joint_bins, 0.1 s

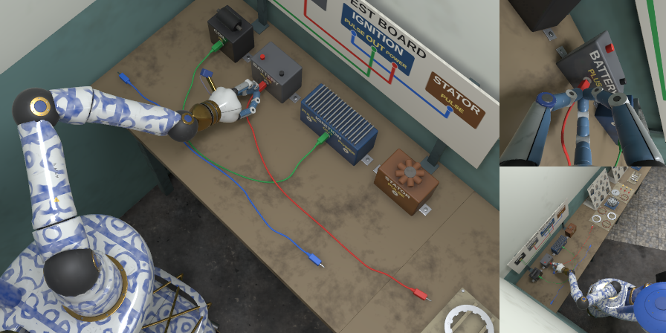R joints -51 66 -66 118 160 38 -45, 677 -56 61, 85 -23 -47, 0 -90 44, 0, tips 0 -8 145, 7 4 144, -6 4 145. Torso joints 493. Camera 6 -545 1550, 30 24 -92, 53 -85 -5

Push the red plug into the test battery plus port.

129 128 128 126 127 128 128 0 128 128 128 128 128 128 128 128 128 128
